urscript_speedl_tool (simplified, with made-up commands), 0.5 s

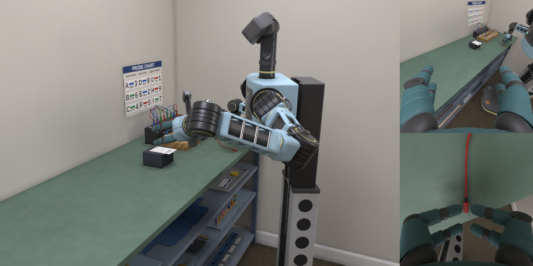R 192 644 1964, 1 100 0, 79 0 61, 11, tips 19 -13 109, 19 14 109, -19 14 109, -19 -14 109. L -56 293 987, -30 40 86, 94 0 33, 112, tips 19 66 131, 19 -66 131, -19 -66 131, -19 66 131. Base. Camera 685, 0 28 96, 100 0 0

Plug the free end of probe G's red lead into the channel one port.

right: speedl(in_tool([0.025, -0.002, 0.071, 0.00, 0.01, 0.00]), a=5)
right: rq_move(235)
right: set_thumb([0.000, 0.002, 0.000])
right: set_index([0.000, -0.002, 0.000])
right: set_middle([0.000, -0.002, 0.000])
right: set_ring([0.000, 0.002, 0.000])
left: speedl(in_tool([0.001, 0.000, 0.001, 0.00, 0.00, 0.00]), a=5)
left: rq_move(0)
left: set_thumb([0.000, 0.000, 0.000])
left: set_index([0.000, 0.000, 0.000])
left: set_middle([0.000, 0.000, 0.000])
left: set_ring([0.000, 0.000, 0.000])
set_base([0.000, 0.000, 0.000])
